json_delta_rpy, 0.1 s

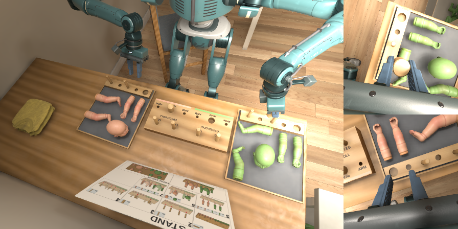R 414 -190 141, 38 -5 -92, -13 -99 0, 32. L 453 388 164, -3 37 -93, 100 9 0, 27. Base. Camera 832 176 755, -39 -21 -90, -32 95 -8

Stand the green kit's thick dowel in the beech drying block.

{"right": {"position": {"x": -2.4, "y": -15.9, "z": -3.4}, "rotation": {"roll": 0.2, "pitch": -0.3, "yaw": -2.5}}, "left": {"position": {"x": 4.5, "y": -22.3, "z": 0.1}, "rotation": {"roll": -0.2, "pitch": 0.0, "yaw": -3.9}, "grip": 0.00}}
